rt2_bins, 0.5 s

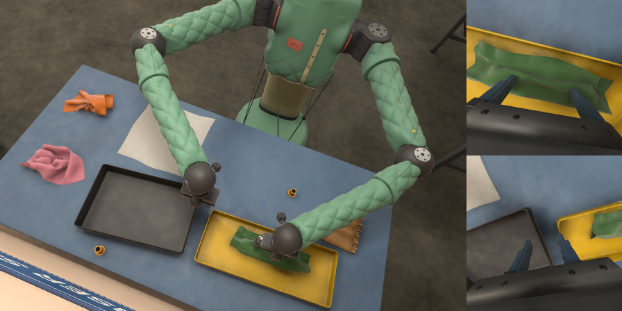R 920 -151 123, 0 0 -100, -1 100 0, 50. L 965 140 37, 0 0 -100, -5 100 0, 110. Base. Camera 1199 -26 1089, -45 -8 -89, -35 93 9

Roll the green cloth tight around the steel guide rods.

0 128 128 128 128 128 128 140 128 128 125 128 128 128 1 128 128 128
